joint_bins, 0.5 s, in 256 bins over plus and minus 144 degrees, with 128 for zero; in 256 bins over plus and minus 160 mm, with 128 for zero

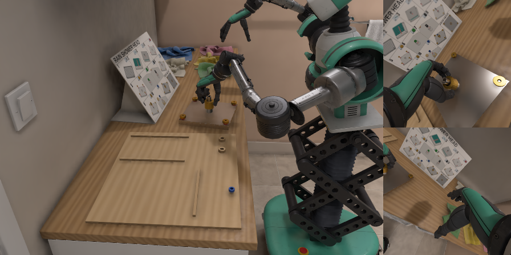R joints 75 99 -35 131 -88 80 -143, 400 -328 239, 0 0 -100, 100 0 0, 96, tips 15 -12 123, 21 106 124, 4 106 125, -13 107 122, -28 104 102. L joints 78 31 -69 109 52 -76 41, 504 -22 67, -1 0 -100, -84 54 1, 39, tips 15 -21 124, 24 -75 125, 7 -76 125, -10 -39 58, -22 -40 53. Torso joints 212. Base. Camera 446 1185 625, 10 -87 -49, -100 -10 -3

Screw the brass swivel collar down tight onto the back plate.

128 128 128 128 128 128 128 255 128 128 128 128 128 128 128 128 128 128 128 128 128 128 128 129 120 126 126 117 109 158 50 128 124 127 128 132 128 128 131 128 128 127 134 129 129 134 129 128 128 128
